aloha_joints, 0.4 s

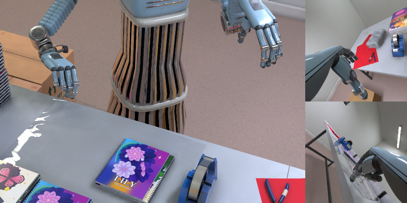R joints -45 4 35 100 121 -55 -120, 184 -387 36, 48 -12 -87, 86 26 44, 1, tips 17 70 127, 16 107 127, 7 69 81, -10 63 72, -21 61 63. L joints 32 8 -12 134 -2 -114 21, 485 98 293, 0 0 -100, -100 0 0, 108, tips 16 -23 126, 25 -155 127, 7 -155 127, -11 -156 122, -28 -156 103. Torso joints 459. Camera 1437 -717 1089, -68 35 -64, 42 91 6
[0.565, 0.148, -0.206, 2.336, -0.027, -1.996, 0.367, 1.00, 0.016, -0.023, 0.126, 0.025, -0.155, 0.127, 0.007, -0.155, 0.127, -0.011, -0.156, 0.122, -0.028, -0.156, 0.103, -0.781, 0.071, 0.614, 1.752, 2.105, -0.953, -2.086, 0.01, 0.017, 0.070, 0.127, 0.016, 0.107, 0.127, 0.007, 0.069, 0.081, -0.010, 0.063, 0.072, -0.021, 0.061, 0.063, 0.459]

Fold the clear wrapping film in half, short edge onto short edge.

[0.565, 0.148, -0.207, 2.336, -0.027, -1.996, 0.368, 1.00, 0.016, -0.023, 0.126, 0.025, -0.155, 0.127, 0.007, -0.155, 0.127, -0.011, -0.156, 0.122, -0.028, -0.156, 0.103, -0.785, 0.068, 0.616, 1.751, 2.101, -0.948, -2.084, 0.00, 0.016, 0.074, 0.126, 0.017, 0.100, 0.127, 0.007, 0.068, 0.082, -0.010, 0.063, 0.072, -0.020, 0.061, 0.062, 0.459]
